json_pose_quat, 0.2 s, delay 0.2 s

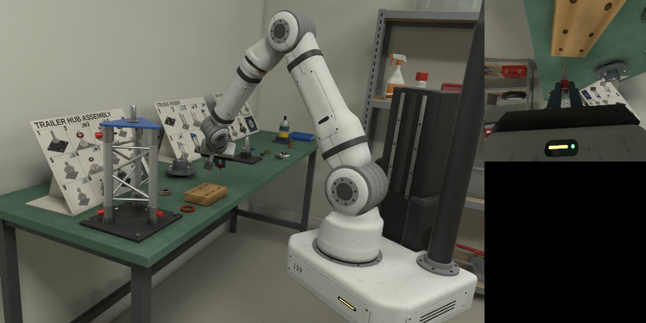R 90 -578 123, -46 -58 -68, 76 -65 5, 14. Base. Camera 764 584 490, -53 -81 -26, -84 53 7
{"arm": {"position": [0.090, -0.578, 0.123], "rotation": [0.186, 0.837, 0.372, -0.357], "gripper": 0.014}, "base": [0.000, 0.000, 0.000]}

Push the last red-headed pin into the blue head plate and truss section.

{"arm": {"position": [0.109, -0.555, 0.164], "rotation": [0.177, 0.910, 0.251, -0.278], "gripper": 0.000}}
